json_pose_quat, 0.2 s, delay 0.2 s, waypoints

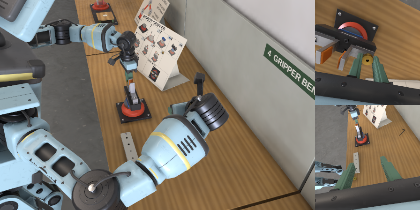R 461 -397 370, 24 77 -59, 95 -30 1, 60. L 555 119 145, 0 0 -100, 17 99 0, 24. Base. Camera 12 -927 938, 44 64 -63, 83 -56 1
{"right": {"position": [0.461, -0.397, 0.370], "rotation": [0.268, -0.717, -0.528, -0.368], "gripper": 0.060}, "left": {"position": [0.555, 0.119, 0.145], "rotation": [0.000, -0.086, -0.996, -0.001], "gripper": 0.024}, "base": [0.000, 0.000, 0.000]}

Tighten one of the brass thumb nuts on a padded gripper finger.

{"right": {"position": [0.462, -0.396, 0.370]}, "left": {"position": [0.556, 0.119, 0.145], "rotation": [0.001, -0.322, -0.947, 0.000], "gripper": 0.000}, "base": [0.001, 0.000, 0.000]}
